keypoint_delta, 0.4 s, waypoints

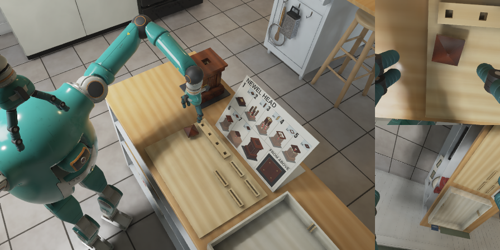R -383 628 470, 23 96 -13, 50 0 86, 126, tips 0 -75 146, 12 74 147, -12 74 147. L 18 1050 856, -2 100 3, 53 4 -85, 86, tips 0 53 146, 12 -49 147, -12 -50 147. Base. Camera 1194, 0 80 60, 100 0 0

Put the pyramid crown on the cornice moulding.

R500500500 L494555477483500503518502496t500495500i500503499m500504500 B500500500
